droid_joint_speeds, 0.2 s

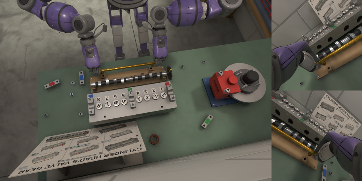R joints 34 63 -30 137 27 -75 57, 416 -230 92, 8 0 -100, 100 0 8, 0, tips 15 37 124, 16 59 125, 6 44 65, -10 41 57. L joints 94 37 -97 132 27 -92 97, 416 53 92, 8 1 -100, -100 0 -8, 0, tips 15 -37 124, 16 -59 125, 7 -44 64, -10 -42 57. Torso joints 472. Base. Camera 842 -148 868, -35 9 -93, 18 98 3

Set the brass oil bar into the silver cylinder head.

[0.69, -0.23, 0.05, -0.25, 0.51, -0.37, -0.35, 1.00, 0.000, 0.000, 0.000, 0.000, 0.000, 0.000, 0.000, 0.000, 0.000, 0.000, 0.005, -0.004, 0.40, -0.01, 0.26, -0.25, 0.56, 0.14, -0.28, 1.00, 0.000, 0.000, 0.000, 0.000, 0.000, 0.000, 0.000, 0.000, 0.000, 0.000, 0.000, 0.000, -0.002, 0.000, 0.000, 0.00]
